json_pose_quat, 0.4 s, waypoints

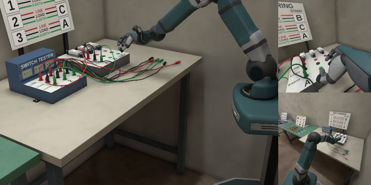R 680 -323 114, 77 14 -62, 27 -95 12, 19, tips 17 23 106, 17 71 107, 6 43 74. Base. Camera 374 1338 667, 11 -90 -43, -99 -12 -1
{"arm": {"position": [0.680, -0.323, 0.114], "rotation": [0.006, -0.887, -0.151, -0.437], "gripper": 0.019, "thumb": [0.017, 0.023, 0.106], "index": [0.017, 0.071, 0.107], "middle": [0.006, 0.043, 0.074]}, "base": [0.000, 0.000, 0.000]}

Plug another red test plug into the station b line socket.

{"arm": {"position": [0.618, -0.369, 0.108], "rotation": [-0.043, -0.933, -0.252, -0.255], "gripper": 0.020, "thumb": [0.017, 0.022, 0.106], "middle": [0.006, 0.044, 0.074]}}
